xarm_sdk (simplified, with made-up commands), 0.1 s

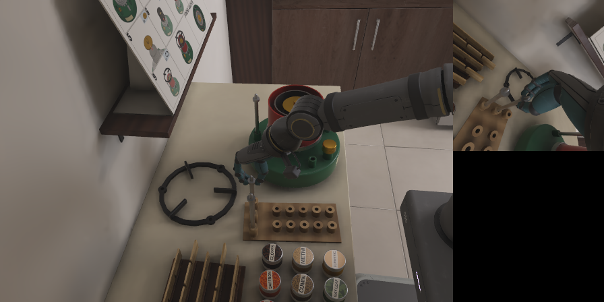R 532 -7 164, 0 0 -100, 99 -16 0, 11, tips 13 26 105, 20 50 105, 5 50 106. Base. Camera 451 492 775, 17 -68 -71, -98 -16 -9
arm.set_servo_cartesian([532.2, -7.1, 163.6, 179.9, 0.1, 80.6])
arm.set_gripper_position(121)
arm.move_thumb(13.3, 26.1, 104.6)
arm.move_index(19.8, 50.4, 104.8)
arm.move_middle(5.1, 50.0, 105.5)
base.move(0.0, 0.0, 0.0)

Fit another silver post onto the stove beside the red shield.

arm.set_servo_cartesian([529.1, -11.4, 200.3, 180.2, -0.2, 81.1])
arm.set_gripper_position(0)
arm.move_thumb(14.0, 35.0, 101.9)
arm.move_index(19.1, 47.0, 103.7)
arm.move_middle(4.7, 45.7, 103.6)
base.move(0.0, 0.2, 0.0)
